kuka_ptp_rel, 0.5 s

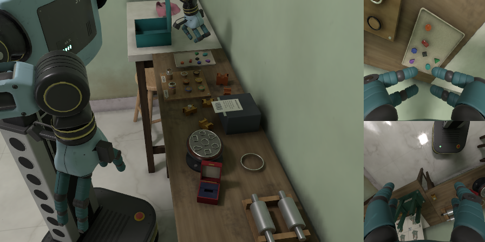R joints 6 104 0 128 -75 86 127, 352 -341 264, 0 0 -100, 0 100 0, 112, tips 19 -66 131, 19 66 131, -19 66 131, -19 -66 131. L joints 101 124 -117 111 -112 66 135, 260 593 93, 15 18 -97, -78 62 -1, 21, tips 19 19 107, 19 -18 107, -19 -18 107, -19 18 107. Torso joints 758. Base. Camera 620 -629 717, -26 72 -64, 95 32 -1

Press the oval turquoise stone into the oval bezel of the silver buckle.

R: PTP_REL {A1 0.29, A2 -0.01, A3 -0.12, A4 0.00, A5 0.09, A6 0.13, A7 -0.03}
L: PTP_REL {A1 -0.10, A2 -13.47, A3 -12.16, A4 -18.17, A5 7.95, A6 -14.25, A7 -2.76}
L: GRIP(23.4)
L: SET_thumb({thumb_x 0.0, thumb_y 3.5, thumb_z 3.1})
L: SET_index({index_x 0.0, index_y -6.1, index_z 4.7})
L: SET_middle({middle_x 0.0, middle_y -6.1, middle_z 4.7})
L: SET_ring({ring_x 0.0, ring_y 6.2, ring_z 4.7})
SET_torso({t1 -0.8})
